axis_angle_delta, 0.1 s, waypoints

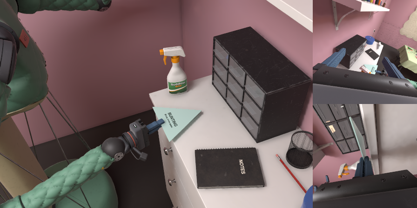R 534 -304 19, 97 26 -1, -1 0 -100, 2. L 679 -18 479, 34 -88 -33, -93 -37 4, 110. Camera 340 -1100 902, 16 71 -69, 94 -32 -10

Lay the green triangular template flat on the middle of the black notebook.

right position: 2.6 -10.1 4.2; rotation: -0.02 1.00 0.03 5.3; gripper: 0.0
left position: -0.1 -0.1 0.0
